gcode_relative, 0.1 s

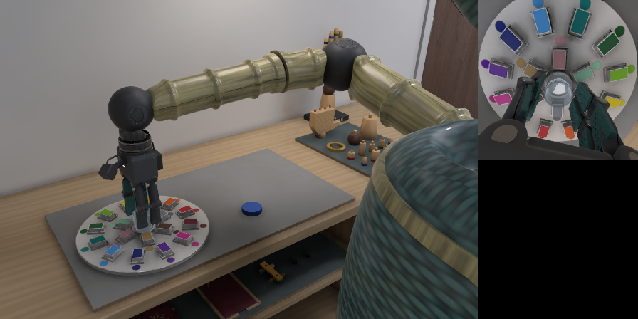R 627 242 64, 0 1 -100, 100 9 0, 50. Camera -166 452 578, 78 -44 -44, -49 -87 0

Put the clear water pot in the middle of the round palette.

G91 G1 X-0.3 Y0.1 Z6.3 A0.0 B0.0 C0.0 S50.3
